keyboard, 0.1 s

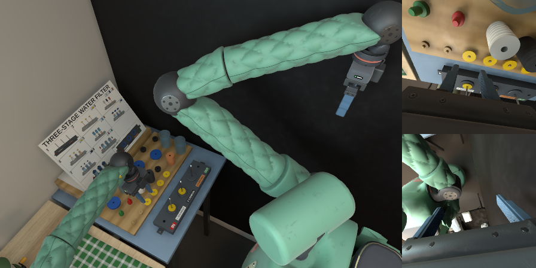R 376 536 567, 0 100 0, 51 0 86, 110. L -252 1102 587, 31 94 -16, 46 -1 89, 42. Base. Camera 2059, -1 77 64, 100 2 0

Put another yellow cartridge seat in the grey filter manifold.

L> a1 f6 s1
